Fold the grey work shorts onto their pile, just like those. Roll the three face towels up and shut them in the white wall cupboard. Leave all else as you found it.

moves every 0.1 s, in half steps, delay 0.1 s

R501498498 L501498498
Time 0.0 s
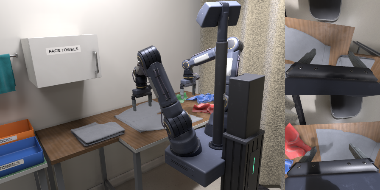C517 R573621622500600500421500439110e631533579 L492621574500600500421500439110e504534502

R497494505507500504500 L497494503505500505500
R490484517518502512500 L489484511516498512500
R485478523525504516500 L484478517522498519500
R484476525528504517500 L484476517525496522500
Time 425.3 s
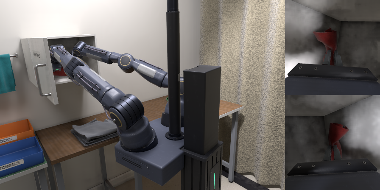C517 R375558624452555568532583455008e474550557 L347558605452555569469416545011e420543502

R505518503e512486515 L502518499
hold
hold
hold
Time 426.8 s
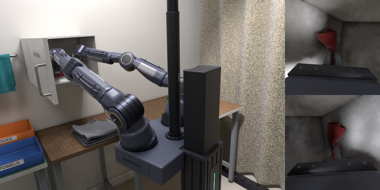C517 R375561624452554569531584455008e479542561 L348561604452554569469416544011e419541498

R512506492 L509506489
R510506491 L509506489
R509508489498500501500 L509506489499500498500
R509506489 L509506489
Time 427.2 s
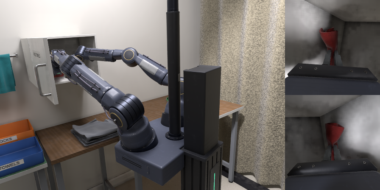C517 R377563622452554569531584455008e482537561 L349563602452554569469416544011e418538494

R510508491 L508508492
R509508494499500498500 L507508494498500501500
R507510494 L507508494
R505510496 L507510494
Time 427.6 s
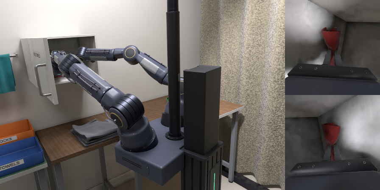C517 R378565621452555568531583455008e483536561 L350565601452555568468417545011e418537493

R505506496
hold
hold
hold
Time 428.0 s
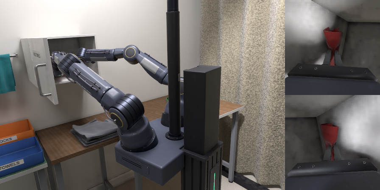C517 R378566620452555568532583455008e483535561 L350566601452555568468417545011e417537492

hold
hold
R502498499 L502498499
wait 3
R504494499498500501509 L504494499498500499506
R504490499498500499516 L504490499498502499513
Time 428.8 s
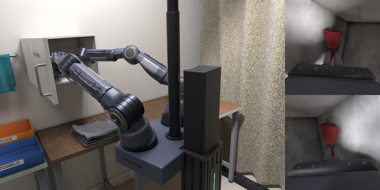C517 R378566620453555568532583455008e483536561 L350566601452555568468417545011e418537493

R504490501498500499500 L504490499498502499500
R504492499498500499523 L504492499498500501520
R504490499 L504490499
R504492499500500500515 L504490499500500500511
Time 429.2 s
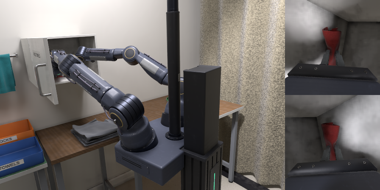C517 R378565620453557567532582453029e482537561 L350565601453557568468418547031e418537494

R504492499500500500500 L504492499499500498500
L504494499
hold
R503498497
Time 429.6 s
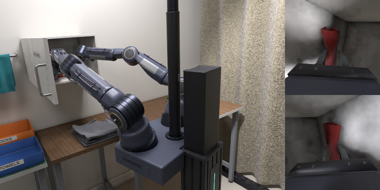C517 R378564620453557567533582453037e482537561 L350563601454558567467418547038e418538494

hold
R505498496 L505498496
R513496488 L513496486
R521492478 L520492476
R527490470 L525490470
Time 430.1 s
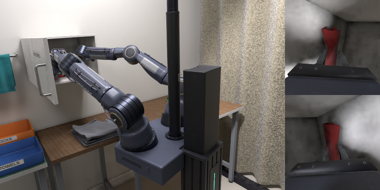C517 R380563618453557567533582453037e484533561 L352563599454558567467418547038e418534491

R527492470 L525492470e499476465
R526492472 L525492470
R524492473 L526492472
R526490472 L526490472
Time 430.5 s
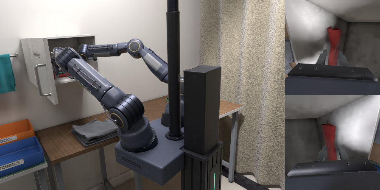C517 R385562612453557567532582453037e490525559 L357561593454557567467418547038e419528483

R526490472 L523490471
R526490472 L523488471
R524490473 L524490475
R516492481 L517492485
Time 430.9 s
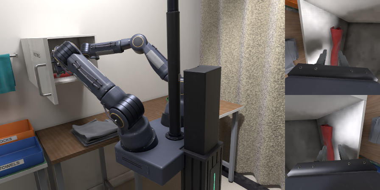C517 R389560607453557567532582453037e495520557 L361560587454557567467418547038e421522476

L509496494
hold
hold
R501504504500500500462 L501504502501500502462
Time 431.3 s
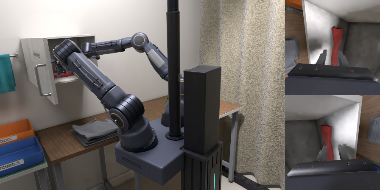C517 R390560606453557567533582453037e495519557 L362559587454558567467418547038e422521476

R497508505 L497510505
R496512507 L496514507
R494512508 L494514508
R496512509 L496512507
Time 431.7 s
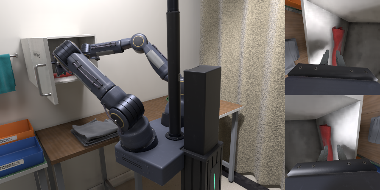C517 R389562608453557567533582453015e494521558 L360562588453557567468418547008e421523477

R496512507 L496514507
R496512507502500501500 L496510507501500502500
R494512508 L496510507
R494512510 L496510509
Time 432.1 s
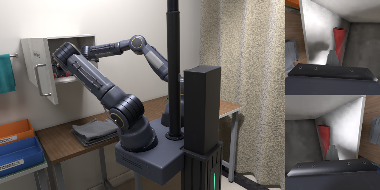C517 R387565609453557568532582454000e492523558 L359565590453557567468418547000e420525479

R494510510 L494512510
R494510510 L492510510
R494510510 L494508510
L498504507
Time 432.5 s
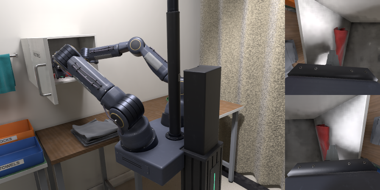C517 R385568612453557568532582454000e490525559 L357567592453557567468418547000e419527482

L502500501502500501500
hold
hold
R497500505 L497500505
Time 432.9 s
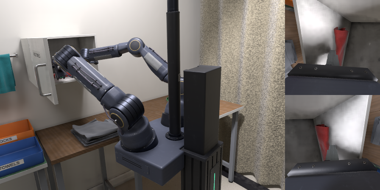C517 R385568612453557568532582454000e490525559 L357568592453556568468417546000e419527482

R493500512 L491500513
R490500517 L488500518
R490498517501500502500 L490498517
R490498517 L492496517
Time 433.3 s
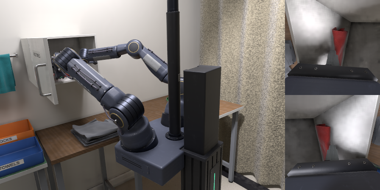C517 R382568615453556568532583454000e488529560 L354568596453556568468417546000e418531485

R490498515 L490498515
R490500515 L490500515
R490498515 L490498515
R490498515 L490498517500500500500
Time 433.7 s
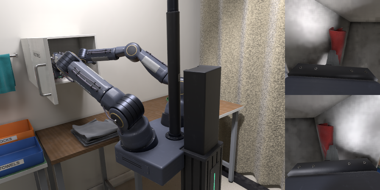C517 R380568619453556568532583454000e484533561 L352568599453556568468417546000e417535490

R490498515 L490498515
R490500515 L490500515
R492500515502500501500 L492498515
R496498509 L496498509
